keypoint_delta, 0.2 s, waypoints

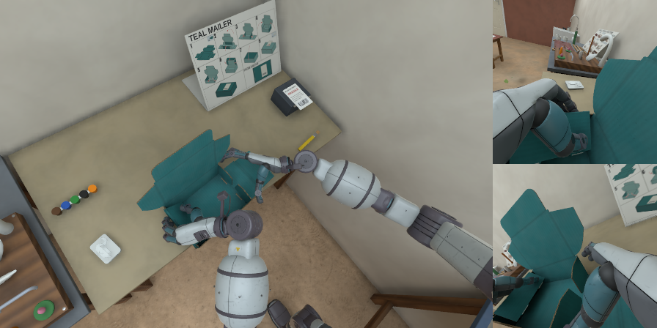R 114 897 332, -64 44 -62, -70 0 72, 119, tips 22 -44 130, 30 159 131, 5 160 131. L -80 891 203, -47 70 53, 72 -4 69, 40, tips 27 -26 153, 31 -87 155, 6 -87 154. Base. Camera 950, 15 90 41, 99 -16 0

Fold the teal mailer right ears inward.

R490508490500499500500500500t500500500i500500500m500500500 L500502499504500504498501498t491502501i500500500m500498500
